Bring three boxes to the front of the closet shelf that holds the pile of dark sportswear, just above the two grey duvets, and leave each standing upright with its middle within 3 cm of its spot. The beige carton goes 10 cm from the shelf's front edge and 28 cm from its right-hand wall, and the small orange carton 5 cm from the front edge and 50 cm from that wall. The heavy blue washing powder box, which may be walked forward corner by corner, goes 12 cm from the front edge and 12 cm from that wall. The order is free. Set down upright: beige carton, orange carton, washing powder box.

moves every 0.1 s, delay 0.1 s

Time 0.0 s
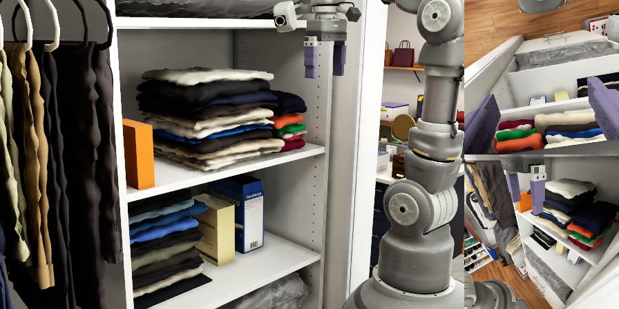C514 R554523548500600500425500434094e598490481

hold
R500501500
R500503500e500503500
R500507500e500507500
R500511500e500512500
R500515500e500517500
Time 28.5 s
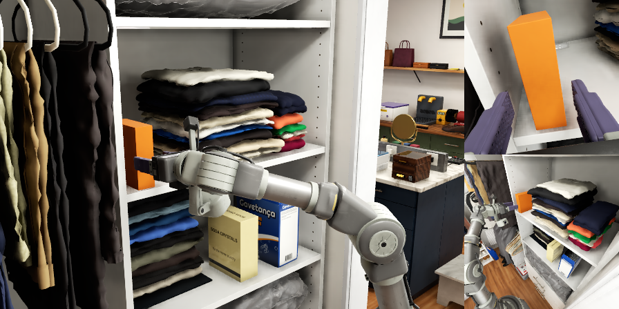C514 R452565511435509575575500566063e568593476

R501500501
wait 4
R500498500
R500491500e500492499
R500482500e500483499
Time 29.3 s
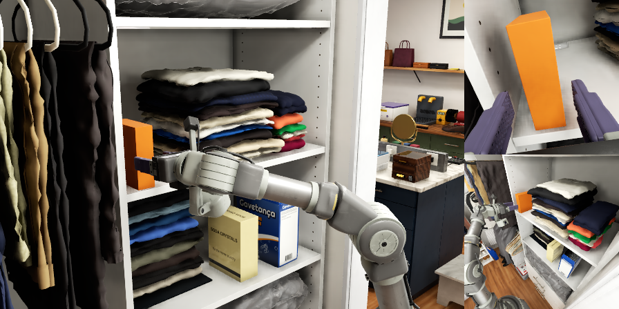C514 R453565511435509575575500566063e568592476

R500473500e500475499
R501469501e499472499
R500471501e500472499
R500477500e502475500
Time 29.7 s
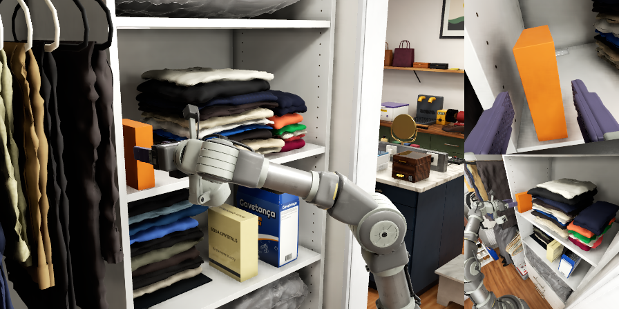C514 R453556511435509575575500566063e568584475

hold
hold
hold
hold
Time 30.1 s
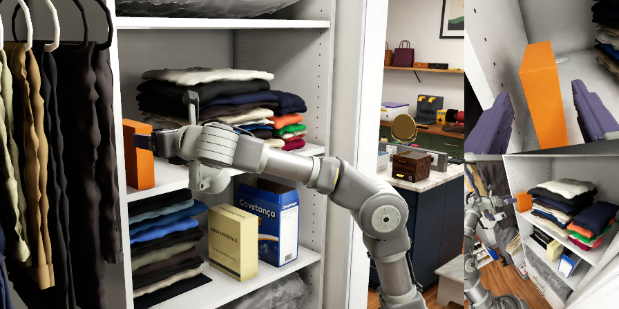C514 R452552511435509575575500566063e568580475

hold
R494500508
R486501516
R478503525
R474503530
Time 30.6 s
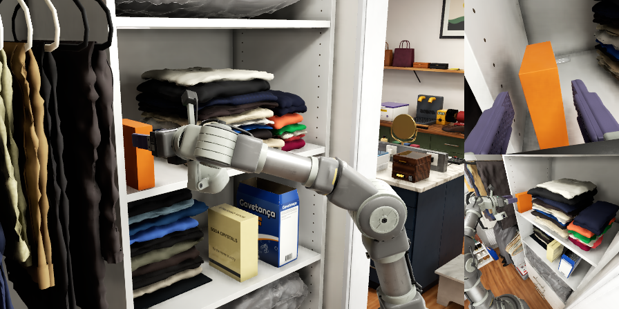C514 R450552514435509575575500566063e565581475

R474503532501500501500
R474503532
R477503528
R481502523
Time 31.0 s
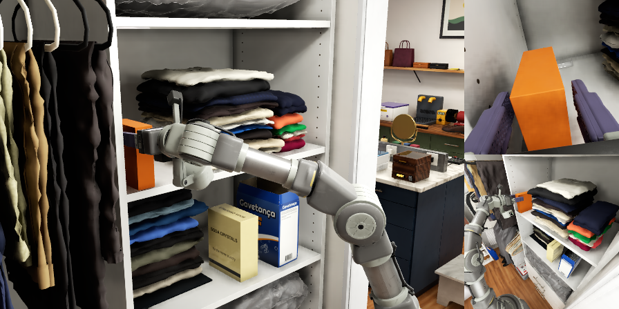C514 R441554524435508575576500566063e555585477

R488501515
hold
hold
R500499500500500500478
